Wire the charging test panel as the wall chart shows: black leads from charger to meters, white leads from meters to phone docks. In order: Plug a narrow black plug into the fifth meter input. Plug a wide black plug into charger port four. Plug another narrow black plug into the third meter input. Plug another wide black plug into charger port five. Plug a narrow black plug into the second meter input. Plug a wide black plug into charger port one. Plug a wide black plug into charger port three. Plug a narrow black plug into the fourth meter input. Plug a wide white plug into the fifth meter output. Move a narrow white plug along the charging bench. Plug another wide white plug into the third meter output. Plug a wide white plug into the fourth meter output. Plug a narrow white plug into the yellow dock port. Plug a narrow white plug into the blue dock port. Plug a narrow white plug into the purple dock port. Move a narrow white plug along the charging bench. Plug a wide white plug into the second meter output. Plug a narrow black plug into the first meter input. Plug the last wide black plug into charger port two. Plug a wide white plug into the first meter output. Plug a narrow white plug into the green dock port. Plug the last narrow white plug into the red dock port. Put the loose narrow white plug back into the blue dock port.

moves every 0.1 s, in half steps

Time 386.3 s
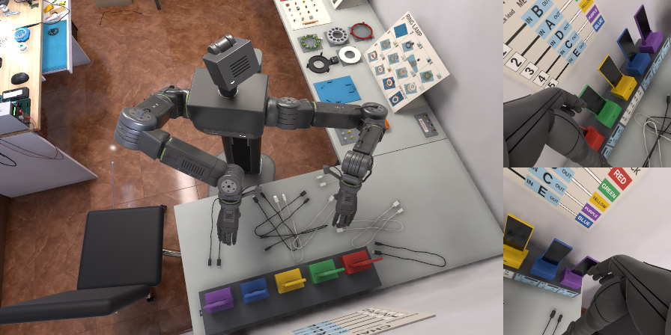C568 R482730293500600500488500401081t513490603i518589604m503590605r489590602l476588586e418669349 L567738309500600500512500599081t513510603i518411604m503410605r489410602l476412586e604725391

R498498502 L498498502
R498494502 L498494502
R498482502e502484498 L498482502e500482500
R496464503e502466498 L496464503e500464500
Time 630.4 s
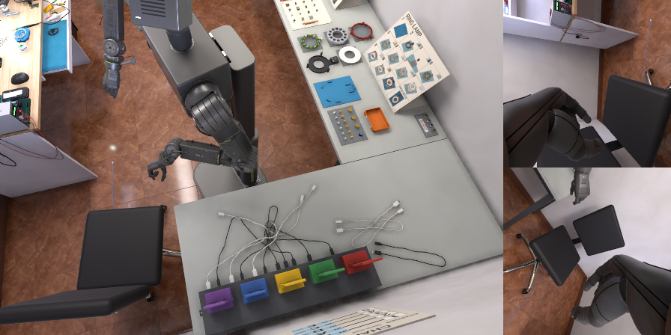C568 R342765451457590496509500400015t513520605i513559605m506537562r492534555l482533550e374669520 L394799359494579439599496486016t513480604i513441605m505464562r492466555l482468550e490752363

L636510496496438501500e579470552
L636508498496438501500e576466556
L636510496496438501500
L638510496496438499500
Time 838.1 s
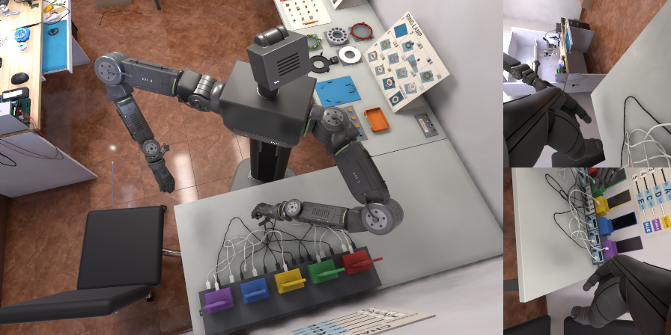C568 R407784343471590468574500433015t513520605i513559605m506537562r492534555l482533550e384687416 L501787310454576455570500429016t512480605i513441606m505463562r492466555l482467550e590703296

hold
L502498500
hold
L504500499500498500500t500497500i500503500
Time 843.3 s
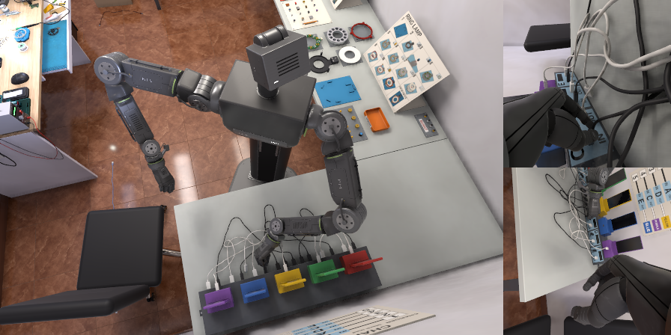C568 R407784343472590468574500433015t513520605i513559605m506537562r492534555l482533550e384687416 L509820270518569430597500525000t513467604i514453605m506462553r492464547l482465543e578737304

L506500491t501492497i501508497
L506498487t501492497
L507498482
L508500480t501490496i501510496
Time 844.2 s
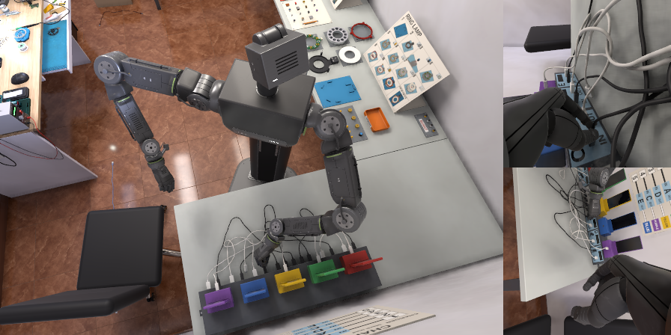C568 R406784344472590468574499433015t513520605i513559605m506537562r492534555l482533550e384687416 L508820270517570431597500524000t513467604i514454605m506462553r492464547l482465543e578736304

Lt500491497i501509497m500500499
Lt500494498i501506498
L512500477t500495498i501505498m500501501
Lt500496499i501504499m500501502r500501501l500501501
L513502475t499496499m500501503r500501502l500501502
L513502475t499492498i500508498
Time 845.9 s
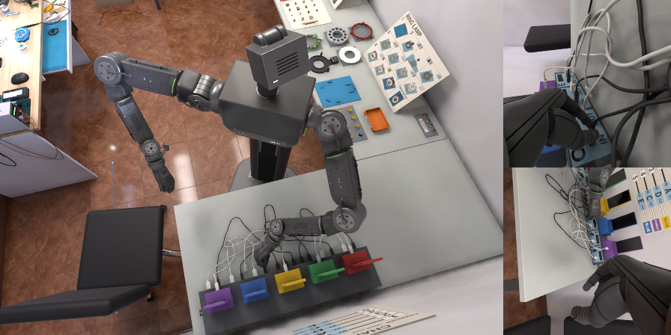C568 R407784343472590468574500433015t513520605i513559605m506537562r492534555l482533550e384686416 L509820270518570431597500525000t514467604i514453605m506463555r492465549l482466545e578736304

L500498510t499497499m500500502r500500501l500500501
Li500504499
L500498508t499497499i500504499m500500502r500500502l500500502
Lt500498500i500503499m500500502r500501502
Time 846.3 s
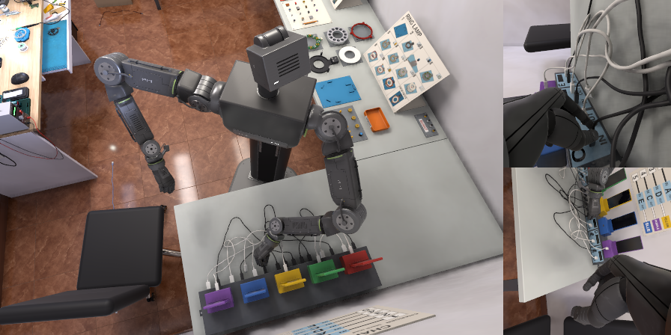C568 R407784343471590468574500433015t513520605i513559605m506537562r492534555l482533550e384687416 L508820270519569430597500525000t513467604i514452606m505463557r492465551l482466546e578737304

Lm500500502l500501502
Lm500500502r500501502
Lm500500502
Ll500500501
Lt500498499r500500501
L501498504m500500501
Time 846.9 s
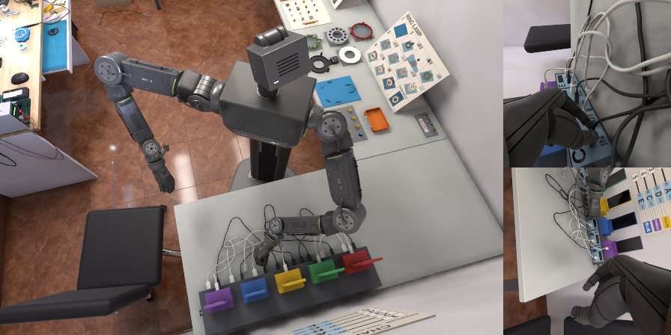C568 R407784343471590468574500433015t513520605i513559605m506537562r492534555l482533550e384687416 L508820271518569430597500525000t512468605i513453606m505463560r492466553l482467548e578737304

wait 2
Ll501500501
hold
Lr500500501
Lt501500500i500501500m500500501
Lt501505500i500496500
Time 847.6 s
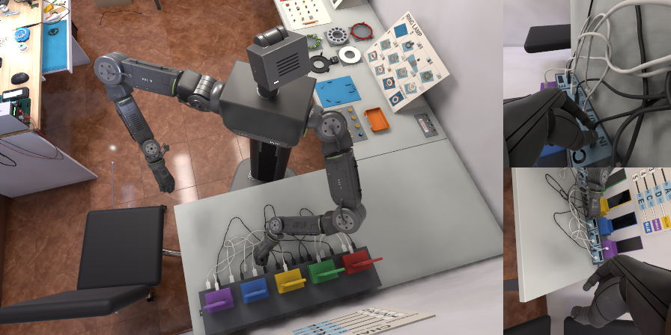C568 R407784343471590468574500433015t513520605i513559605m506537562r492534555l482533550e384687416 L508820271518569430597500525000t512468604i513453606m505463561r492466555l482467549e578737304

Lt500510500i499491500m500500501r500500501l500500501
Lt500511500i499489500m500500501
Li499492500
hold
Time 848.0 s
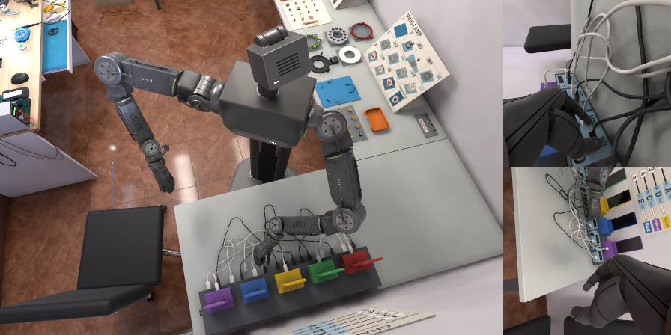C568 R407784343471590468574500433015t513520605i513559605m506537562r492534555l482533550e384687416 L508820271518569430597500525013t512479604i513443606m505463562r492466555l482467550e578737304

hold
hold
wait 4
L500488508
L496466523
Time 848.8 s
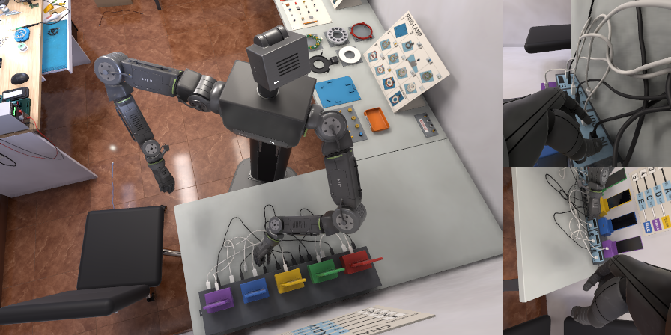C568 R407784343471590468574500433015t513520605i513559605m506537562r492534555l482533550e384687416 L508819272518569430597500525014t512479604i513442606m505463562r492466555l482467550e578737304

L491444536499502504500
L483428546500506512500
L475430541501512526500
L469442530503520544500
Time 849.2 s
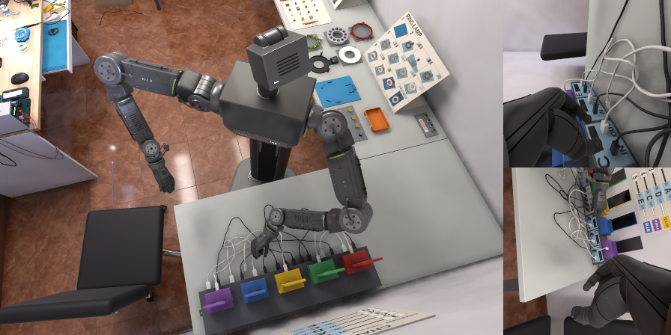C568 R407784343472590468574500433015t513520605i513559605m506537562r492534555l482533550e384687416 L504808278509571430597508521014t512479604i513442606m505463562r492466555l482467550e582733303

L467456519504526554500
L466464513507534558500
L466466515511540557500e539502521
L469466516512546553500
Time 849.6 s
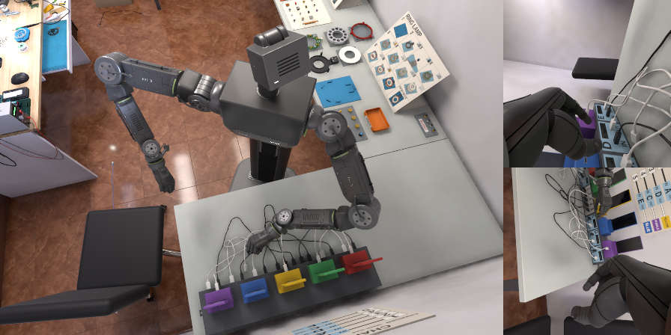C568 R407784343471590468574500433015t513520605i513559605m506537562r492534555l482533550e384687416 L496801281472571435592539504014t512479604i513442606m505463562r492466555l482467550e590734307

L469468520515552546500
L470470522515556536500
L470478526519560523500e473464465
L471486528520562506500e448440441
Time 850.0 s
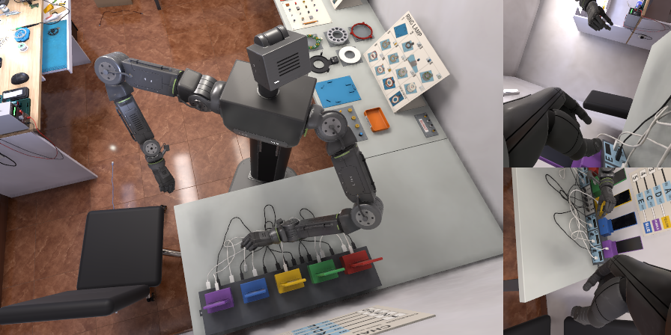C568 R407784343471590468574500433015t513520605i513559605m506537562r492534555l482533550e384687416 L490796285440567456579558481014t512479604i513442606m505463562r492466555l482467550e591732306

L474500523517558484500
L478514514513544461500
L486526503506522448500
L491528496502500449500
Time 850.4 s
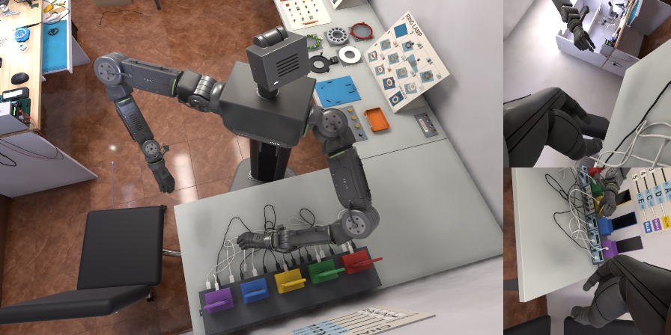C568 R407784343472590468574500433015t513520605i513559605m506537562r492534555l482533550e384687416 L486799288448581474583543466014t512479604i513442606m505463562r492466555l482467550e581721297

L491528498499488453500
L494526499498482460500e540610570
L503526493497476462500e538634590
L513526481493468463500e517620586
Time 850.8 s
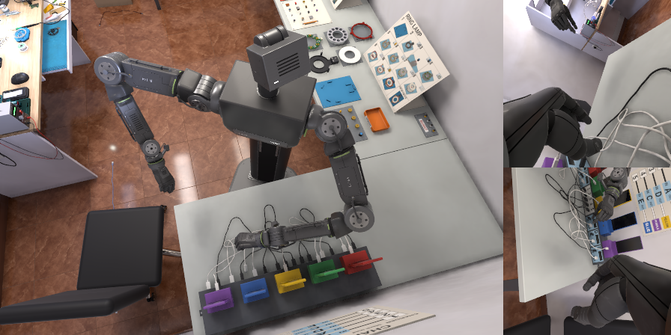C568 R407784343471590468574500433015t513520605i513559605m506537562r492534555l482533550e384686416 L485804287471591469594521475014t512479604i513442606m505463562r492466555l482467550e585734305

L513528475489460465500
L510528476488454468500
L506524480487458476500
L506518487488466482500
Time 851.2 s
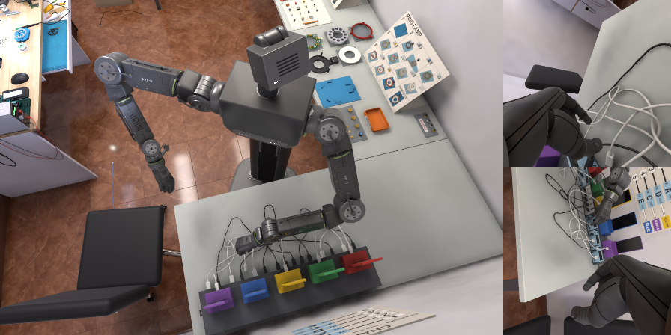C568 R407784343472590468574500433015t513520605i513559605m506537562r492534555l482533550e384687416 L488808283497592460600503497014t512479604i513442606m505463562r492466555l482467550e583749315

L505510493492480491500
hold
L502500500498496498500
hold
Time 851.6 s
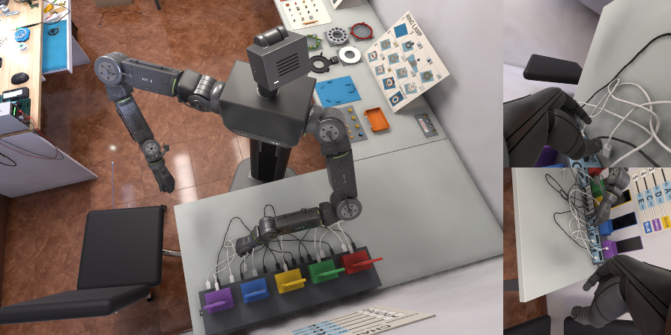C568 R407784343471590468574500433015t513520605i513559605m506537562r492534555l482533550e384687416 L488809282502591458600500504014t512479604i513442606m505463562r492466555l482467550e581752318

hold
L500516502t500498500i500502500
L500532502500502500500t500497499i500503499
L503546504t501490498i501510498m500500499r500500499l500500499
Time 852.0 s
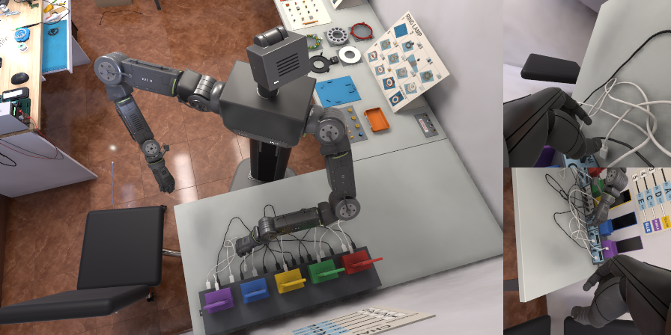C568 R407784343472590468574500433015t513520605i513559605m506537562r492534555l482533550e384687416 L488813282502591458600499504011t512477604i513445605m505463562r492466555l482467550e580753319

L503548504t500499500i500502500m499500500r499500500l500501500
L503550504500502502500t501493498i501508498m500500499r500500499l500500499
L500546502t500503501i500497501m500500501r500500501l500500501
L500532502t500502501
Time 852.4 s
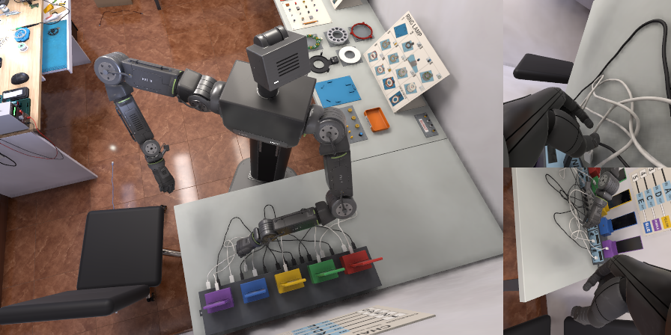C568 R407784343471590468574500433015t513520605i513559605m506537562r492534555l482533550e384687416 L488820282501591458600500503003t513472603i513450604m505463562r492466555l482467550e578755320

Li499495501
hold
hold
Ll500500499
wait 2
L504498499
hold
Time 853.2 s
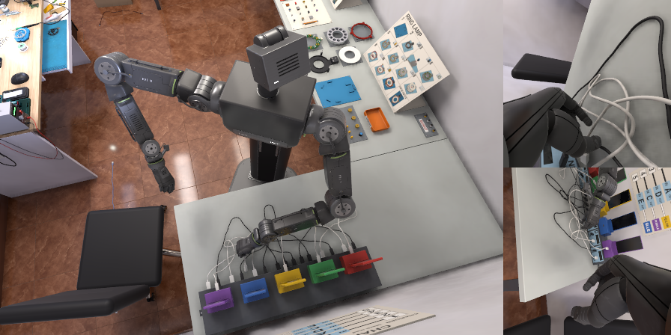C568 R407784343472590468574500433015t513520605i513559605m506537562r492534555l482533550e384687416 L488822282501591458600500503009t513476604i513446605m505463563r492466556l482467550e577756321

hold
hold
L500500502t500497500i500502500
Lt500495500i500504500
Lt500495500
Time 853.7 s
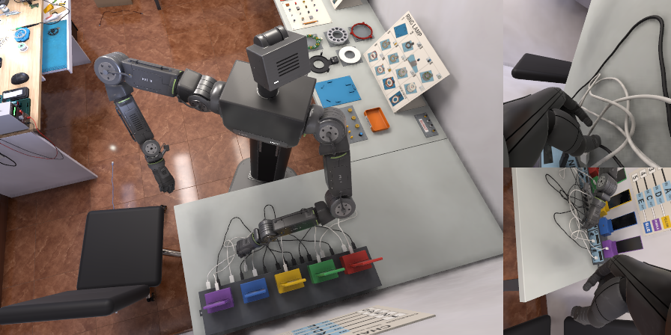C568 R407784343471590468574500433015t513520605i513559605m506537562r492534555l482533550e384687416 L488822282501591458600500503006t513474605i513447605m505463563r492466556l482467550e577756321

L502500502t500495500i501504500
Lt500495500i501504500
Lt500496500i501504500
Lt500495500i500504500
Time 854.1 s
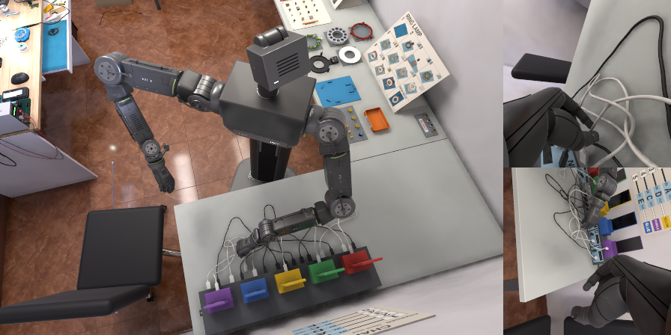C568 R407784343471590468574500433015t513520605i513559605m506537562r492534555l482533550e384687416 L488822282501591458600500503000t513468605i514452605m505463563r492466556l482467550e577756321

Lt500495500i500504500
Lt500495500i500504500
Lt500494499i501505499
Lt500492499i501506499
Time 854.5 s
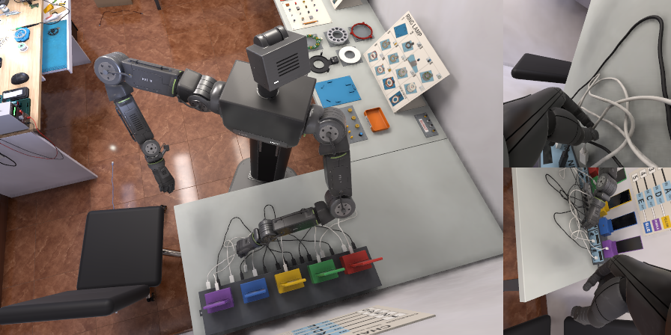C568 R407784343471590468574500433015t513520605i513559605m506537562r492534555l482533550e384687416 L488822282501591458600500503000t513467606i513454606m505463563r492466556l482467550e577756321

Li501507499
Lt500493498i501506498r500500499
Lt501485495i502514495m500500498r500500498l500500499
Lt501480492i503520492m500500497r500500497l501500498
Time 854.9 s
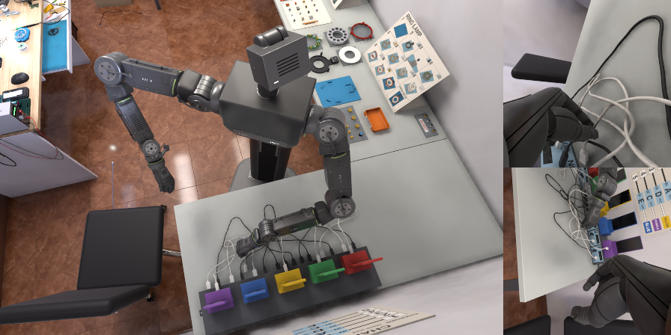C568 R407784343472590468574500433015t513520605i513559605m506537562r492534555l482533550e384687416 L488822282501591458600500503000t513465606i513454606m505463562r492466555l482467550e577756321

Lt502479492i504520492
Lm500500497r500500498l501499498
Lm500500497r500500498l501500498
Lr500500498
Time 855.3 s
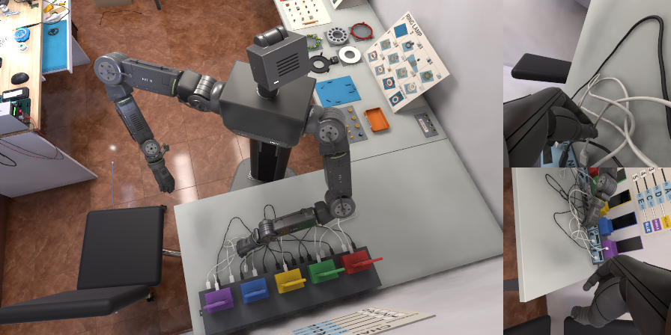C568 R407784343472590468574500433015t513520605i513559605m506537562r492534555l482533550e384687416 L488822282501591458600500503000t513464605i514455606m505463558r492466552l483467547e577756321

L502488502498500500500m500500497r500500498l500500498
L503472504496500499500r500500498l500500498
L503458506494500499500m500500498r500500498
L503452507492500500500m500500498r500500498l500500498
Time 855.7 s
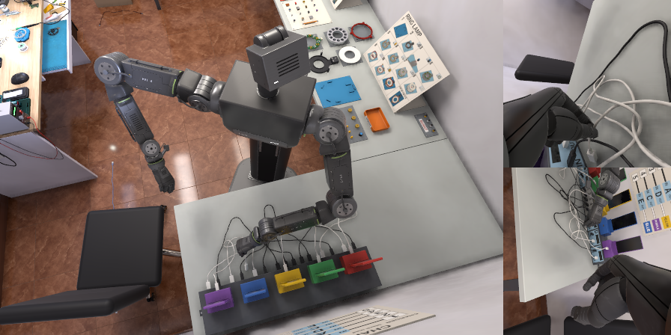C568 R407784343472590468574500433015t513520605i513559605m506537562r492534555l482533550e384687416 L488818283502590456600499503000t513464605i514455606m505463555r492467550l482467545e578755321

L502450510492504502500m500500498r500499498
L503450514492510502500m500500498l500499499
L502454520492516500500m500499498
L503458526492520500500r499499499
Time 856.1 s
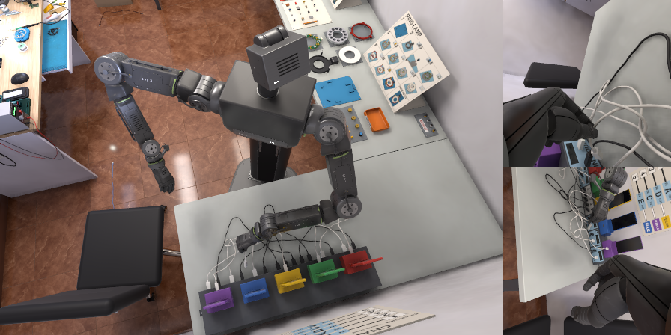C568 R407784343472590468574500433015t513520605i513559605m506537562r492534555l482533550e384687416 L488810285499587451600500497000t513464605i514455606m505462553r492466548l482466543e582753320

L503470524494518501500l500499499
L503482516
Lr500499499
hold
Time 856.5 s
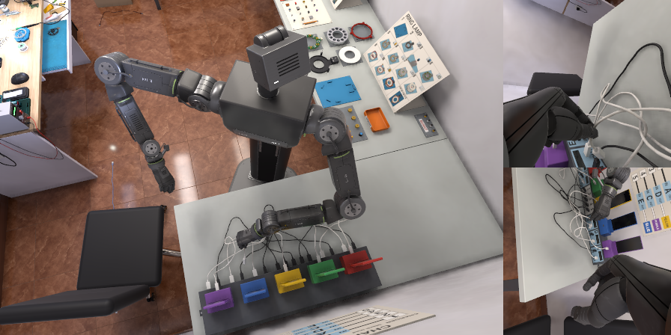C568 R407784343471590468574500433015t513520605i513559605m506537562r492534555l482533550e384687416 L488807287495586450600500490000t513464605i514455606m505462552r491465547l482465543e584752319

hold
L504480509498510500500
L506462521496520501500
L508448533494528501500
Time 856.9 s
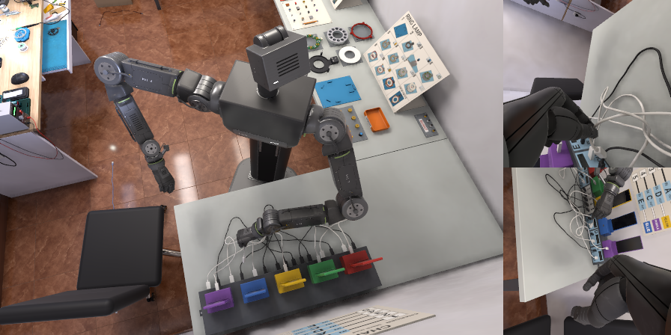C568 R407784343472590468574500433015t513520605i513559605m506537562r492534555l482533550e384687416 L488804288493586449599500486000t513464605i514455606m505462552r492464547l482465542e586750318

L508452539496532501500
L506462542496542501500
L506476540498554500500
L506490542500562500500
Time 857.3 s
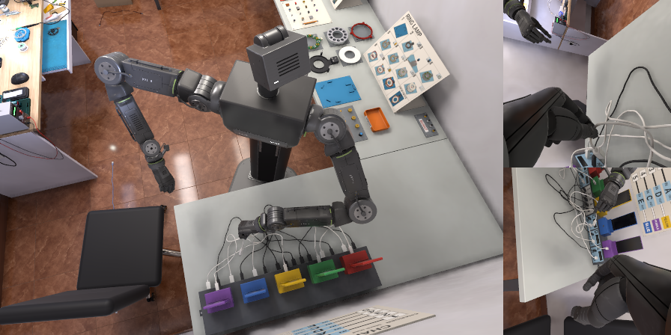C568 R407784343471590468574500433015t513520605i513559605m506537562r492534555l482533550e384687416 L488797296478584451591499459000t513464605i514455606m505462552r492464547l482465542e590742313

L505498544502566500500
L505502546502568500500
L503502546502568500500
L502504540502568500500
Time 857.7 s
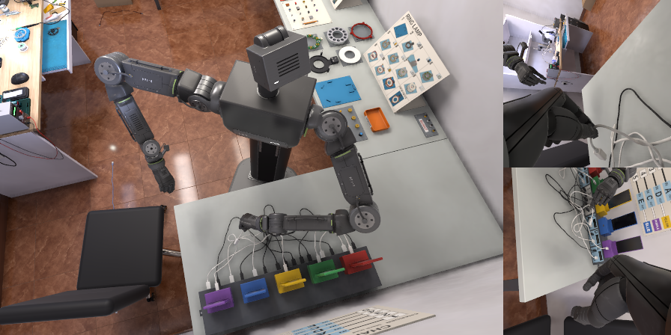C568 R407784343471590468574500433015t513520605i513559605m506537562r492534555l482533550e384687416 L488797303463585462572499430000t513464605i514455606m505462552r492464547l482465542e587729303

L497510535500566500500
L488516535502568498500
L481524536504568497500
L474534534503568495500e426538498
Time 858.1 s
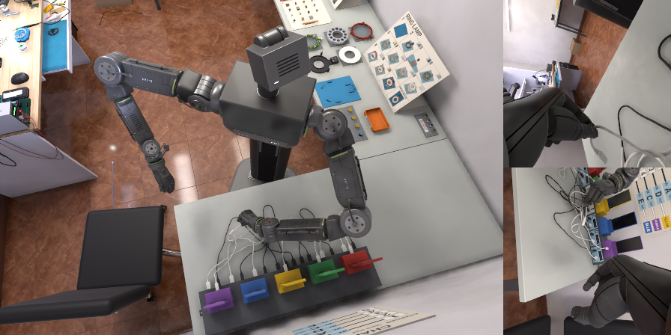C568 R407784343471590468574500433015t513520605i513559605m506537562r492534555l482533550e384687416 L486800310452585479539499408000t513464605i514455606m505462552r492464547l482465542e580727299

L467542527503568493500e408538498
L463548521501566494500e396534500
L465548519500562492500
L474544515501548494500
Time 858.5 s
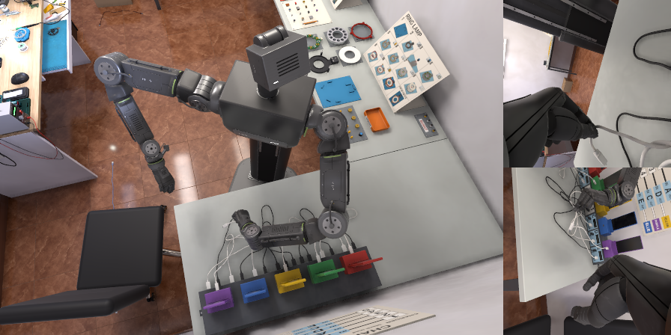C568 R407784343471590468574500433015t513520605i513559605m506537562r492534555l482533550e384687416 L480809315452588502497500400000t513464605i514455606m505462552r492464547l482465542e564733299

L484540511499534494500
L493540505499520494500
L498542502
L504542499499506494500
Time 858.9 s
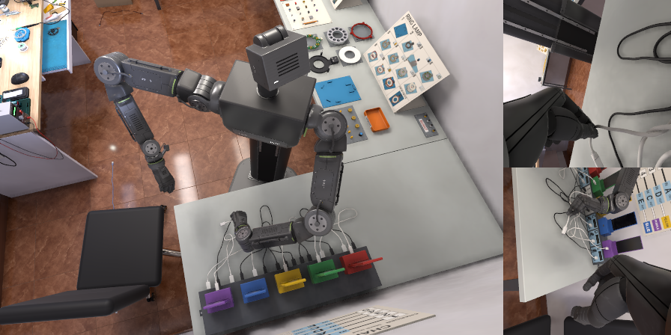C568 R407784343471590468574500433015t513520605i513559605m506537562r492534555l482533550e384686416 L478816316455589507485500401000t513464605i514455606m505462552r492464547l482465542e554737301

L506542501
L506542499497504494500
L506540499497504496500
L504528499
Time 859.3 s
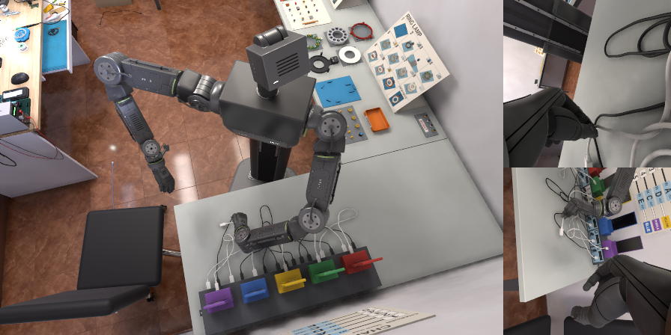C568 R407784343471590468574500433015t513520605i513559605m506537562r492534555l482533550e384687416 L479824315458590508482500402000t513464605i514455606m505462552r492464547l482465542e550741304

hold
hold
hold
L495500507499502496500
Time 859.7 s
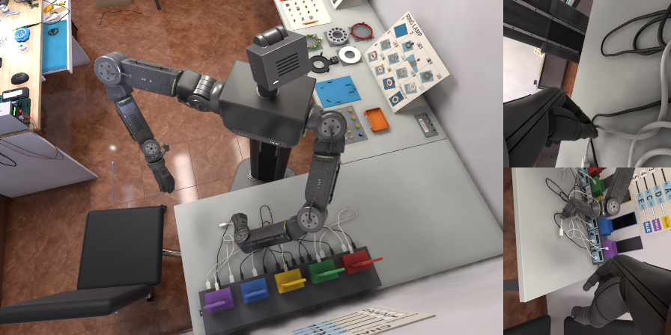C568 R407784343471590468574500433015t513520605i513559605m506537562r492534555l482533550e384687416 L479825315458590508482500402000t513464605i514455606m505462552r492464547l482465542e549742305

L486502511499504494500e468494502
L478502514498506492500
L476502513498506492500
L483500509
